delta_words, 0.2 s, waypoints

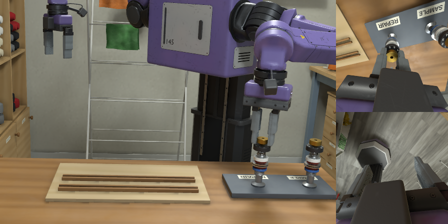R -349 201 1490, 0 100 0, -74 0 68, 94. L 225 295 958, 0 100 0, 93 0 -37, 24. Base. Camera 420, 1 25 97, 100 -5 0

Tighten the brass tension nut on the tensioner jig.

R right 0 L right 0 cw 33 close 24 B500500500
